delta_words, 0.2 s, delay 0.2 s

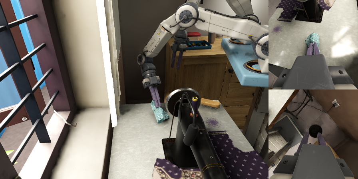R 227 468 1063, -13 98 -11, -65 0 76, 31. L 91 531 756, 21 70 -68, -95 0 -30, 2. Camera 1349, -2 50 86, 100 4 0

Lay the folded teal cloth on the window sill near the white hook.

R right 0 L left 1 up 3 tipaway 0 open 1
